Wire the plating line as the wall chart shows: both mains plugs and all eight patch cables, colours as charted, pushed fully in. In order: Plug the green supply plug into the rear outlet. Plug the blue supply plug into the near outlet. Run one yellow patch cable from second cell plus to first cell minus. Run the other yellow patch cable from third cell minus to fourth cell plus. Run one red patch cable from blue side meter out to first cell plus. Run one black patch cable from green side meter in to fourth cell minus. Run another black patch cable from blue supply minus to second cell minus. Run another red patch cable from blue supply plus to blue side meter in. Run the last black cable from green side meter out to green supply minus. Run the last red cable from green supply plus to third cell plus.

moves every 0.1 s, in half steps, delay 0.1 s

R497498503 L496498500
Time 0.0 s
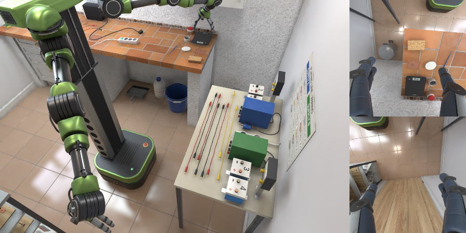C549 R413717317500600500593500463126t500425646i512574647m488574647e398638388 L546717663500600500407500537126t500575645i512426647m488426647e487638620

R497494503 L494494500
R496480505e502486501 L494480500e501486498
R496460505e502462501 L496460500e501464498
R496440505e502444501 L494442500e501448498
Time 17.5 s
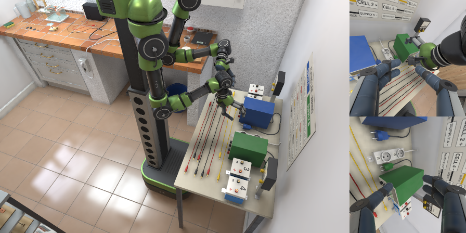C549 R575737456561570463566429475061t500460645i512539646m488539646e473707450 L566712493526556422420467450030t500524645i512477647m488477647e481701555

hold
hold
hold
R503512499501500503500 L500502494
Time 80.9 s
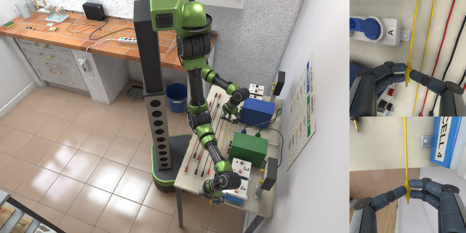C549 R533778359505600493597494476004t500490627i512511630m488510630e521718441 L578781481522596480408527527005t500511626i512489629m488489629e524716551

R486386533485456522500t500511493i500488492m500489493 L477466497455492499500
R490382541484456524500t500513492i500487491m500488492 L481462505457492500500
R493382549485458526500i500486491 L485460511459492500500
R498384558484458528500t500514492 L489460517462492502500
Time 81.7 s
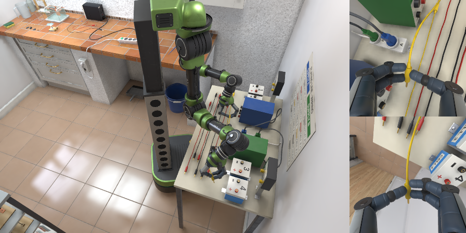C549 R533742375485595473595521521003t500490627i512511630m488510630e515722463 L575769484524580445406533506005t500511626i512489629m488489629e511721568

R518406577482460529500 L506478537479494504500
R523414576482460527500 L508482538480496502500
R523418576482460527500 L510486539481496503500
R525424577482460527500 L510488539484496502500
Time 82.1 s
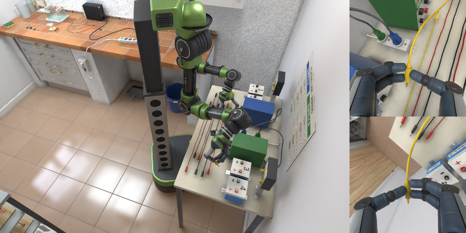C549 R535730385478589461586536536003t500490627i512511630m488510631e510722469 L576767489524575438405532501005t500511626i512489629m488489629e508722571

R525430575482460527500 L511490537484496502500
R526436573482460527500 L511492537486496503500
R525440571482460527500 L512494535486496503500
R526444569484460528500 L512494533488496504500
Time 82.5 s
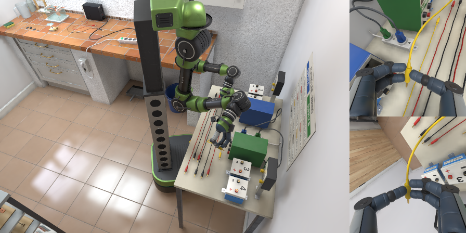C549 R540718396475581447570553549003t500490627i512511630m488510631e501721474 L578765494525570432405530496005t500511626i512489629m488489629e506722574

R528448570484460528500 L512496533488496504500
R528454568483460530500 L511496531488496502500
R528458568482460529500 L512496529488496502500
R528462568482460527500 L511496526488496502500
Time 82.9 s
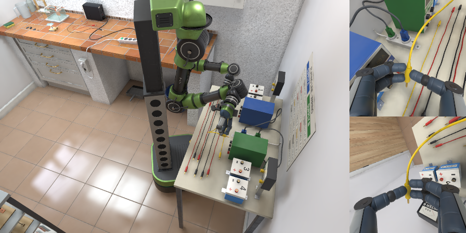C549 R544710407476572435549567556003t500490627i512511630m488510631e492720472 L580764499525565428404528492005t500511626i512489629m488489629e504722575

R529466570480460527500 L512494524488496502500
R529470570480460527500 L512494524488496502500
R531474573480460527500 L511494522487496499500t500488493i500512493m500512493
R530476575479460526500 L511494522487496499500
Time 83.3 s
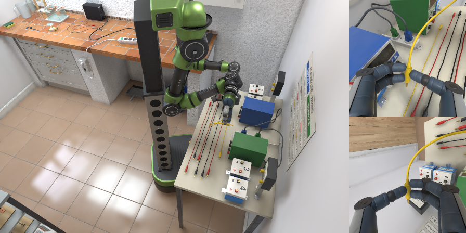C549 R549704417482561423525579556003t500490627i512511630m488510631e485718465 L583764503526561425404526488005t500511626i512489629m488489629e504722575

R529480577479460526500 L511494520487496499500
R528482579477460525500 L511492520487496499500
R527486582475460524500 L510492517487496501500
R525490586476460522500 L510492517487494501500
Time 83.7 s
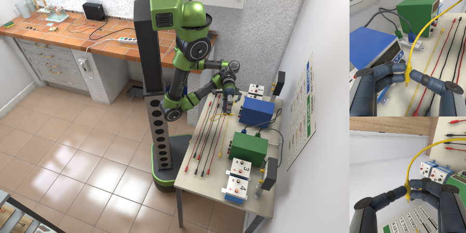C549 R554701429492549413502587549003t500490627i512511630m488510631e484717455 L585762506528555421405526484005t500512627i512489629m488489629e503722575

R523492587476460522500 L512490518487494501500
R521496591474460522500 L512490518486494498500
R520498593474460522500 L512490518485494500500
R519500596475460520500 L512490518485494500500
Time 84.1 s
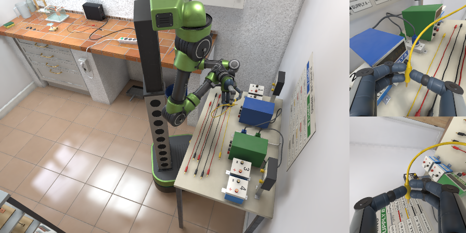C549 R558699443507536407482592534003t500490627i512511630m488510631e489717446 L587761509530549418405524480005t500512627i512489629m488489629e503722576

R518502598475460520500 L514488519485494500500
R518504603473460519500 L516488519485494500500
R520504603473460519500 L515488521483494499500
R521506606472460521500 L515490521483492499500
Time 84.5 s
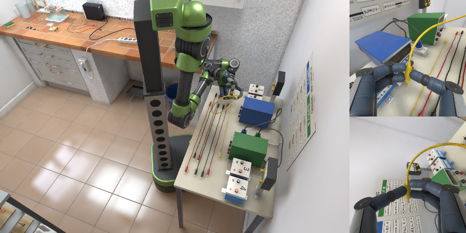C549 R562699460527522406465593512003t500490627i512511630m488510631e498718442 L590759512533541415406522474005t500512627i512489629m488489629e503722576

R524506605472460521500 L515490521483492499500
R529508609472462521500 L517490522482492501500
R535508610472462521500 L519492523482494501500
R541510612471462523500 L521492522482494501500
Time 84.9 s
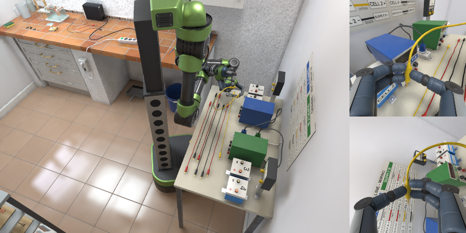C549 R567699477544512411455589490003t500490627i512511630m488510631e505719445 L593757515536533413407518468005t500512627i512489629m488489629e504722576

R549510613471462523500 L522494520482496501500
R557512614471462523500 L525494519482496501500
R565514615470462525500 L525494517482496501500
R574518615470462525500 L526494515482494501500
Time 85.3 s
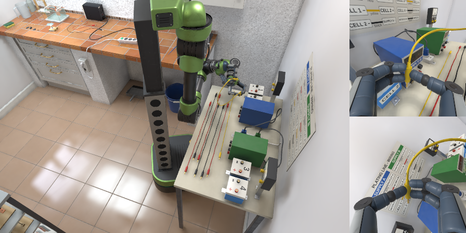C549 R576701495560505420449579466003t500490627i512511630m488510631e508721452 L597756518538525411408514465005t500512627i512489629m488489629e507722576

R580520615470462525500 L527494513485496500500
R588522612473464524500 L529494510485496500500
R594526608471464523500 L532492507485496500500
R603528603471466523500t500513493i500485490m500487491 L534492501485496500500
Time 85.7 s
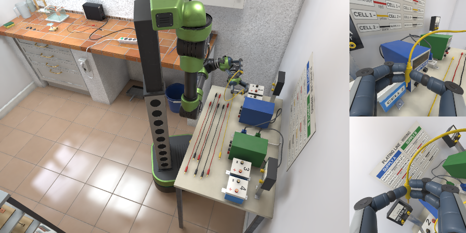C549 R590704513573501432448565445003t500490627i512511630m488510631e511722460 L602755520540517410408511461005t500512627i512489629m488489629e512722576

R609532597471466523500 L534492497484498502500
R615534588472468521500 L536492491487498501500
R618536581472468521500 L536492487487498501500
R621538574473468519500 L536492480488498502500
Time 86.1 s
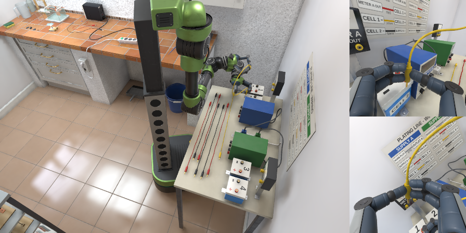C549 R605708527582500443451551429003t500490628i512511630m488510630e513722467 L607754520541510409409507460005t500512627i512489629m488489629e517721576

R626540567473468519500 L538490475488498502500
R630542558471470518500 L538490470488500502500
R632544548473470517500 L540488467488500502500
R625542538476472516500 L535494467490500503500
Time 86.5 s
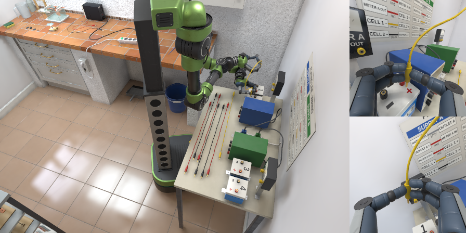C549 R625714538590500457459534415003t500490628i512511630m488510630e518722475 L613753516541505409409504459005t500512627i512489629m488489629e524719576

R612538529479474513500 L531498467493500501500
R582528516485480509500 L523506475495500502500
R551518508491486507500 L511510483
R525510502 L504512491
